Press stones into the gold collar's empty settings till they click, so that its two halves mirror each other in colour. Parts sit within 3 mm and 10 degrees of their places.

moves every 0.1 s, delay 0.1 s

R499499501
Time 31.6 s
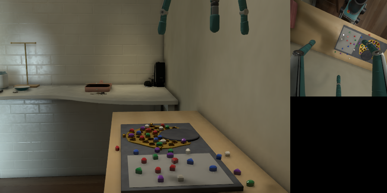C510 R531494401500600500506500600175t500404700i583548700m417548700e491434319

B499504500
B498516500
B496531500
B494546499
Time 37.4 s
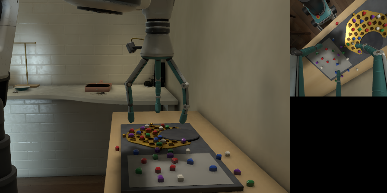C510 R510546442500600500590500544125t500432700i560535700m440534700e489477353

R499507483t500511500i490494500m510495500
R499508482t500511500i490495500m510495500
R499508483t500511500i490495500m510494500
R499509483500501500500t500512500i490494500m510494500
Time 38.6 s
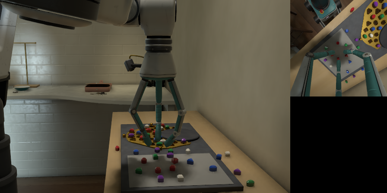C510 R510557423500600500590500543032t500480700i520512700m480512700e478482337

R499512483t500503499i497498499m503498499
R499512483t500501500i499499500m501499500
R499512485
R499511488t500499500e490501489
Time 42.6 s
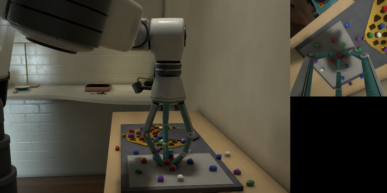C510 R515569425500600500585500552024t500482699i515509699m485510699e479488342

R499497501499494500500t500504500i496498500m504497500
hold
Rt500504500i496497500m504498500
Rt500504500i496497500m504498500
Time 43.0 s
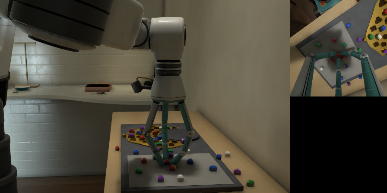C510 R515569425500600500583501556016t500486699i512507699m488507699e480488342

Rt500504500i496497500m504498500
Rt500499500i499500500m500500501
Rt500503499i495497498m504498498
hold
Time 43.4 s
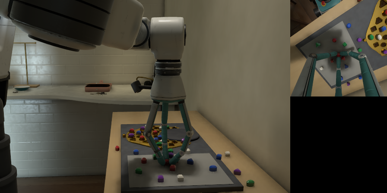C510 R515569425500600500582500557013t500487700i510506700m489506700e480488342

Rt500504499m505497498
Rt500504499
hold
Ri495498498
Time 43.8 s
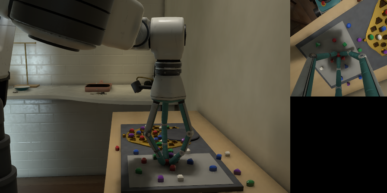C510 R515569425500600500583500557011t500488699i510506700m490506699e480488342

hold
hold
R499496501
R499492501
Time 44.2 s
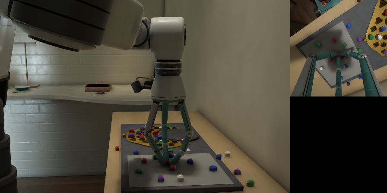C510 R515569425500600500583500556011t500488699i510506699m490506699e480488342

R499487501
R499483502
R498482511500497500500
R497483523500494500500
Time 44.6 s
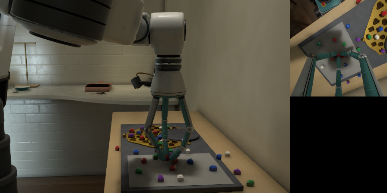C510 R515565426500600500583500556011t500488699i510506699m490506699e480486342

R496486541500488500500
R495488555500485500500e525495542
R494491565500482500500
R494494568500481500500
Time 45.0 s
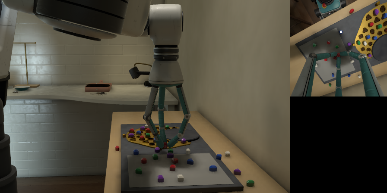C510 R514560439500600500574500567011t500488699i510506699m490506699e488484355

R493498569500481500500
R493502568500481500500
R493506565500482500500
R494509559501483499500
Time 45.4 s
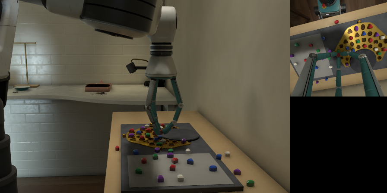C510 R512560462499600499557501582011t500488699i510506699m490506699e495485376

R495510546501487499500
R496510532501491499500
R498507518500495500500
hold
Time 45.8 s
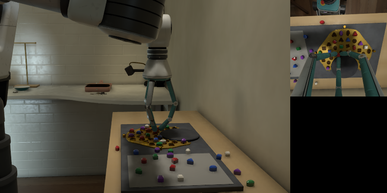C510 R511564477500600500545500590011t500488699i510506699m490506699e496487387

R499501503500499500500
hold
hold
R499503500t500506498i492496498m507496498e500499499
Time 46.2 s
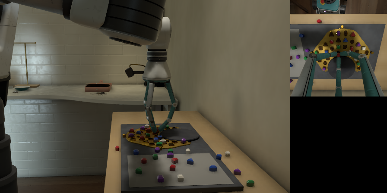C510 R511564478500600500543500590011t500488699i510506699m490506699e496487388

R499507500i492496497
R499509500t500506498m508496497
R499509501t500505499i494497498m506497498
R499506501t500501499i498499499m502499499
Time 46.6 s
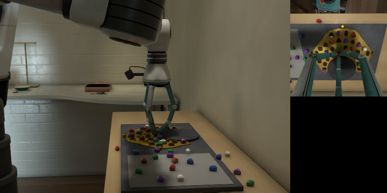C510 R511566478500600500543500590010t500489699i509506699m490506700e496488388

R499504501t500499500i501500500m499500500
Rt500498500i501501500m499500500
Rt500498500i502501500m498501500
R499498501t500498500i502501500m498501500
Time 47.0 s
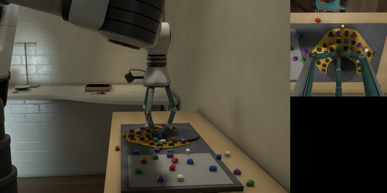C510 R511568478500600500543500590013t500487699i511507700m489507700e496489388

R499496501
R499492501m498501500
R500489501i501500500
R500488502
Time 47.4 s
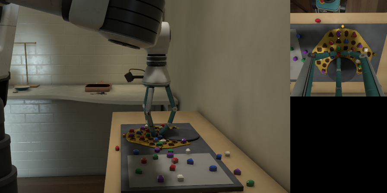C510 R511567478500600500543500590017t500485699i513508700m487508700e496488388

R501490504t500502500i497498500m502498500
R500494505t500504500i495497500m504497500
R500498505t500504500i495497500
R500501503t500504500i495497500m504498500
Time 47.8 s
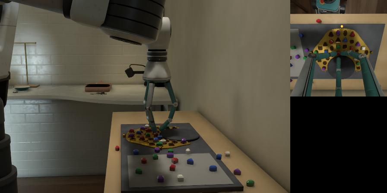C510 R511564479500600500543500590010t500488699i509505700m490506700e496487389

Rt500504500i495497500m504498500
R500503501t500504500i495497500m504498500
R499503501t500504500m504498500
R499507500t500504500m505497500
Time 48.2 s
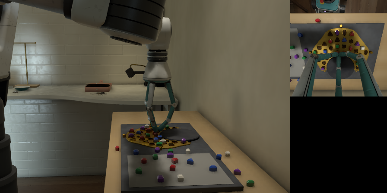C510 R511565479500600500543500590001t500493699i505503700m493504700e496487389

R498510499t500502499i495497498m504498498
R498513499t500506498i490494496m509495496
R498516499t500506498i489493495
hold
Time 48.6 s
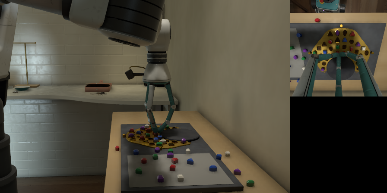C510 R511566479500600500543500590000t500495698i504503700m495504700e496488389

R498514500m509494496
hold
hold
R499501501
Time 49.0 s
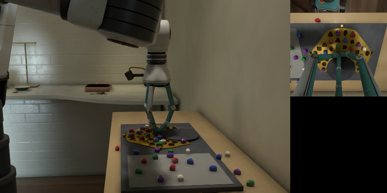C510 R511567479500600500543500590000t500497697i504504700m495504700e496488389

R499490499
R500484491500501500500t500499501i495495497m504497498
R501481479500502500500t500492501i505502499m495502499
R503483461500504500500t500487501i511506499m490506500e497488460
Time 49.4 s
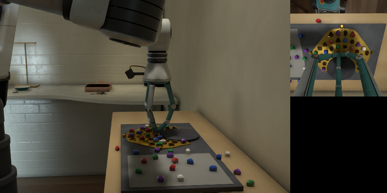C510 R511564477500600500544500590000t500494699i505503700m494503700e496487386

R506487446500505500500i511507500m490506500e494488449
R508490437500506500500t500494500
R507493434500506500500
R507496434500506500500i501500500
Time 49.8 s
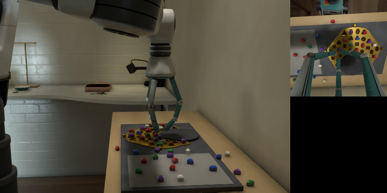C510 R514560459500600500549500587024t500482699i516510700m484509699e493483367

R507498434499506500500
R507500435499507500500
R507501435499507500500
R508503435499507500500e471494450
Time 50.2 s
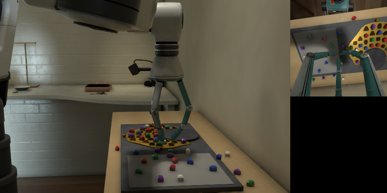C510 R516559437500600500555500583025t500481699i516509700m484509699e485483348

R508504435499506500500
R508506438499506500500
R506508442500505500500
R505510455500504500500
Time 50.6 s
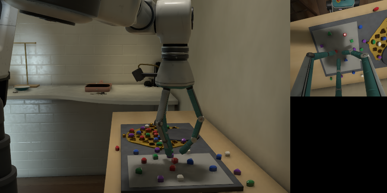C510 R519561415500600500561500579025t500481699i516509700m484509699e475481333

R503509469500503500500
R502506484
R500503494
hold
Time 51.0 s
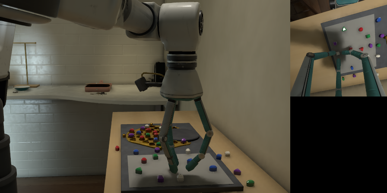C510 R521564404500600500564500577025t500481699i516509700m484509699e470482328

hold
hold
R499505502t500501500i498499500m501499500
R500511502499501500500t500503499i495497499m504498499
R500513502t500501500i498499500m501499500
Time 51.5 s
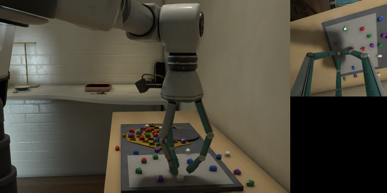C510 R521565404500600500564500577024t500481699i516509700m484509699e470482328

R500510501t500503499i496498499m503498499
R499506501t500500501i499500501m500500501
Rt500503501i497498501m503499501
Rt500503501i497498501m503499501
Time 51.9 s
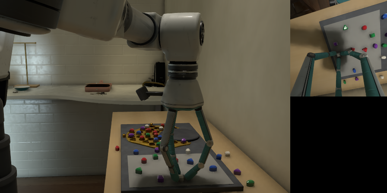C510 R521569404500600499565501576017t500484699i512507699m487507699e470484329

Rt500505500i495497500m504498500
Rt500506500i494497500m505497500
Rt500502499i497498498m502498499
Rt500504498i494496497m505496497
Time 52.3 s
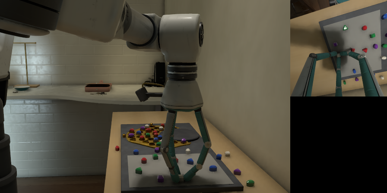C510 R521569404500600499565501576012t500488700i510506701m489507700e470484329

hold
Ri495497498m505497498
hold
R499496501
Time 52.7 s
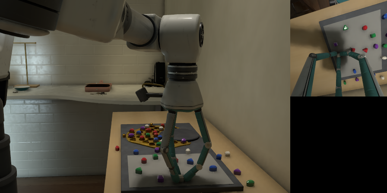C510 R521569404500600499565501576011t500488700i509505700m490506699e470484329

R500492501
R500486501
R499482503
R497481510e504490501
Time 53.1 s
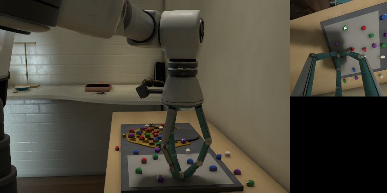C510 R521567404500600499565501576011t500488700i509505700m490506699e470483329

R495482520e509491507
R491485535
R488488548
R486491558
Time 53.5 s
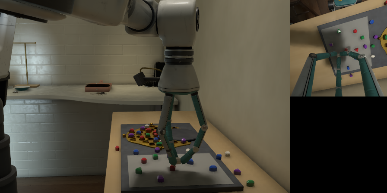C510 R519561411500600499565501576011t500488700i509505700m490506699e473481331

R485493560
R485496561
R485499560501500500500e524505541
R485502560
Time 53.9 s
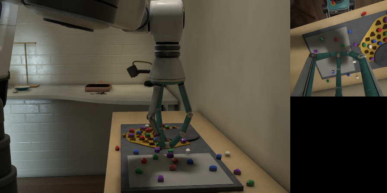C510 R514559431500600499565501576011t500488700i509505700m490506699e482482344

R485504559
R485507557
R487509552
R489510541
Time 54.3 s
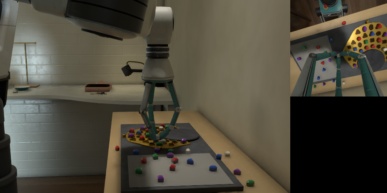C510 R509562453500600499565501576011t500488700i509505700m490506699e491486364

R492510529
R495507516
hold
hold
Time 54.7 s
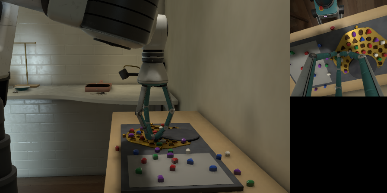C510 R507565460500600500565500576011t500488700i509505700m490506699e493488370

hold
R498504501t500505498i494496497m506496498
R498508501t500506498i492495497m507495497
R498510501t500507498m508495497
R499509501t500505499i494496498m506496498
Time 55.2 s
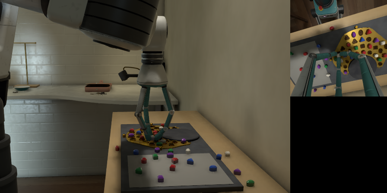C510 R507566460500600500565500576010t500488699i509505699m490506699e492489370

R499506501t500502499i498499499m502499499
R499504501t500499500i501500500m499500500
R499501501500501500500t500499500i501501500m499501500
Rt500498500i502501500m498501500
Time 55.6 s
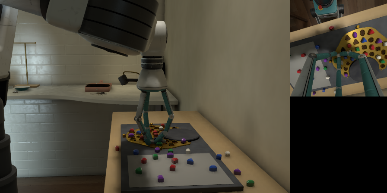C510 R507568460500600500565500576012t500487699i509505699m489507699e492491370

R499499501t500497500i503502500m498501500
R499496501i504502500m498501500
R499492501t500499500i504502501
R500487501
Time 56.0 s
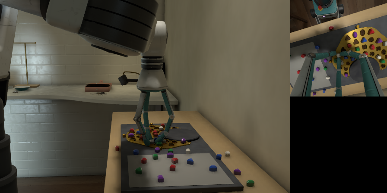C510 R507568460500600500565500576017t500484699i511507699m487508699e492491370

R501487502i502501500
R502489503t500503500i498498500m502498500
R502494503t500505500i496497500m504497500
R502498503t500505500
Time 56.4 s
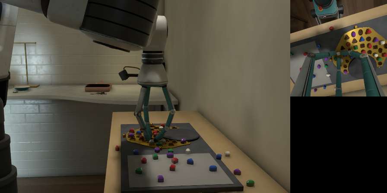C510 R507565461500600500565500576019t500485699i514508699m487508699e492489370

R501501502t500505500i495498500m504498500
R500502502t500505500i495498500m504498500
R500502501t500505500i495498500m504498500e501498500
R499503501t500505500i495497500m504497500
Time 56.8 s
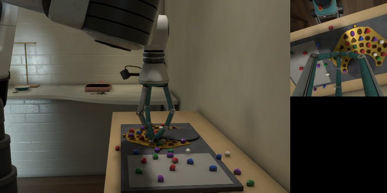C510 R508565461500600500565500576005t500492699i507504700m492505699e493489371

R499506500t500504500m504497500
R498510500t500503499i496497498m503498499
R498513499t500507497i491494495m509495496
R498516499t500507498i490494496
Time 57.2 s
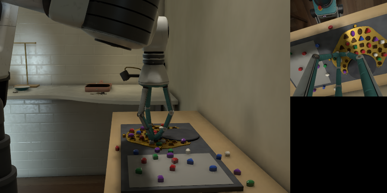C510 R508566461500600500565500576000t500495699i505504700m494504700e493489371

hold
R499514500i491493496
hold
hold
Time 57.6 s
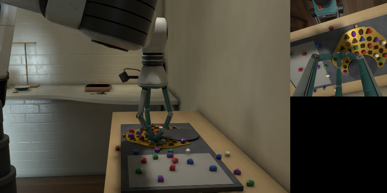C510 R508566461500600500565500576000t500497697i504505700m495504700e493489371

R499501501
R501490498i491493496
R511486485500497500500t500500501i496496497m504496497
R521486469500495499500t500492500i504501499m496501499
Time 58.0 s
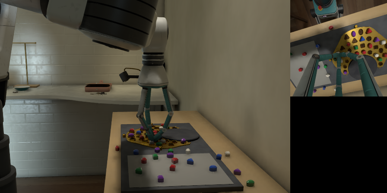C510 R508566461499600500565501576000t500496699i505504700m495504700e493489371

R528494457500493499500t500487500i510505500m491505500
R529504455500493500500i510505500m491505500
R521506468t500494500
R511504484
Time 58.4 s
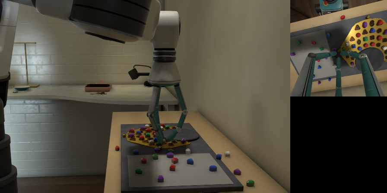C510 R516564449500600500560500580018t500484699i513508699m487507699e490486361

hold
hold
hold
hold
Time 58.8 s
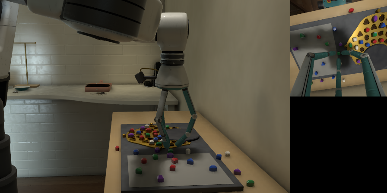C510 R519565444500600500558500581023t500482699i515509699m485509699e489486358

R499505501t500501500i498499500m501500500
R499510501t500503499i496498499m504498499
R499513501t500501500i499500500m501500500
R500510501t500502499i497498499m503498499e499502500
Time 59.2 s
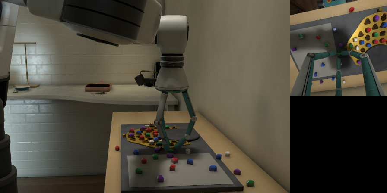C510 R519567444500600500558500581018t500484699i513507699m487508698e489487358

Rt500500501i500500501m500500501
R499502501t500503501i497498501m502499501
R499501501m502499501
Rt500505500i496498500m504498500
